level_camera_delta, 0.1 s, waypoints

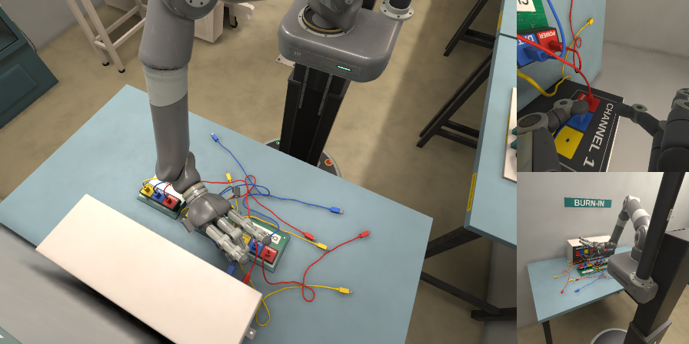R -31 675 141, 60 29 -74, 30 -95 -12, 41, tips 0 -35 160, 30 122 159, 0 29 160, -30 122 160. Base. Camera 839, 1 87 49, 100 -1 0

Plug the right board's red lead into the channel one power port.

R497490509502501504484t500527480i500503497m500501500r500504496 B500500499
